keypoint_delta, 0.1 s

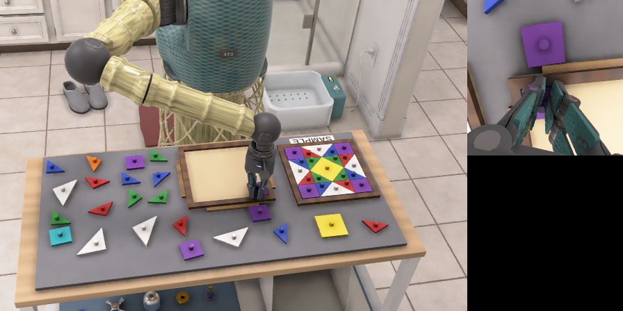R 140 1237 1181, 0 100 -1, -98 0 20, 12. Base. Camera 2124, 4 68 73, 100 -6 0

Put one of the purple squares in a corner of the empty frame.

R501501500514500497484500503 B500500500
